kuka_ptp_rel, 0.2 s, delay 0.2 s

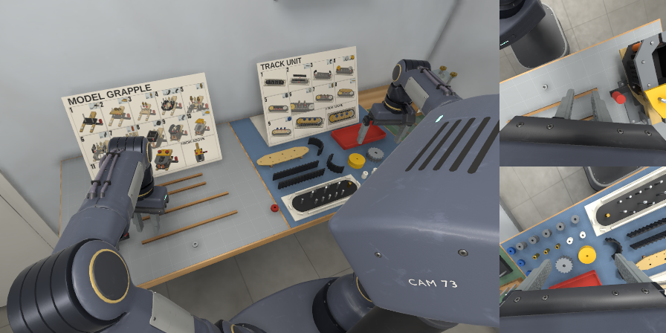R joints 0 12 -28 77 -12 83 -7, 410 -454 162, 0 0 -100, 34 94 0, 110. L joints 8 12 16 97 -27 84 -11, 394 267 114, -14 8 -99, 44 90 1, 30. Torso joints 411. Base. Camera -43 204 749, 61 -29 -73, -39 -92 4

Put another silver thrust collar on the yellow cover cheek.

L: PTP_REL {A1 -3.79, A2 0.52, A3 1.16, A4 7.06, A5 -0.90, A6 -8.92, A7 12.79}
